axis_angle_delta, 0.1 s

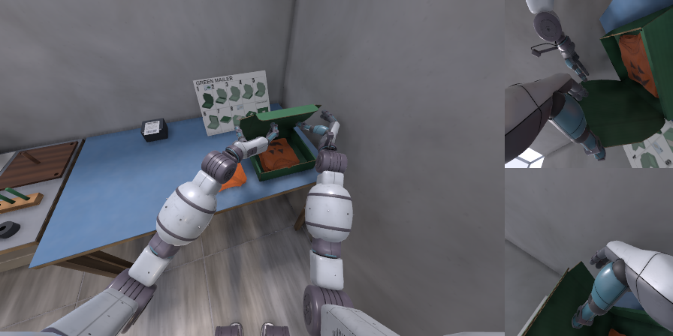R 829 -266 1022, 87 49 -6, 50 -87 4, 119, tips 21 -13 151, 30 130 153, 6 130 154. L 744 -10 1032, 100 1 -1, -1 100 0, 119, tips 21 14 152, 30 -130 154, 6 -130 155. Base. Head 0 50. Camera 184 0 1456, 64 0 -77, 0 -100 0

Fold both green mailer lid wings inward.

right position: 1.1 0.4 0.3; rotation: 0.80 -0.27 -0.53 1.9; thumb: -0.1 0.0 0.0; middle: 0.0 -0.1 0.0
left position: 0.8 0.1 0.1; rotation: 0.07 -0.64 0.77 0.6; thumb: 0.0 -0.1 0.0; index: 0.0 0.0 0.0; middle: 0.0 0.0 0.0
